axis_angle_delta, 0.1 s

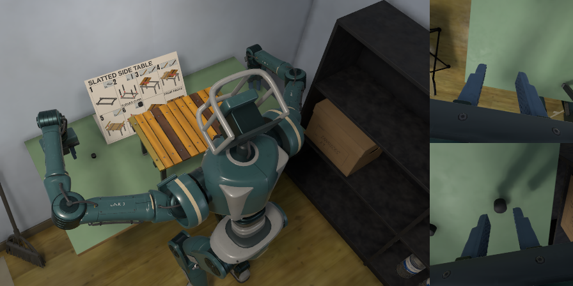R 451 -537 46, -26 2 -97, -10 -100 1, 33. L 459 408 274, -1 1 -100, -11 -99 -1, 42. Base. Camera -384 540 1416, 41 -42 -81, -64 -77 7

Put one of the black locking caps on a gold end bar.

right position: -0.5 0.1 -2.0; rotation: 0.47 -0.85 -0.23 0.1
left position: 0.0 0.0 0.0
base: 0.0 0.0 0.0
